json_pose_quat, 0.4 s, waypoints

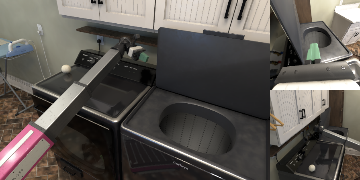R 772 555 1205, 50 -84 -23, -84 -53 12, 0. Camera 441 -395 1639, 23 81 -55, 96 -26 1
{"arm": {"position": [0.772, 0.555, 1.205], "rotation": [0.339, 0.706, -0.344, 0.518], "gripper": 0.000}}

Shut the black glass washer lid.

{"arm": {"position": [0.841, 0.601, 1.229], "rotation": [0.375, 0.616, -0.392, 0.571]}}
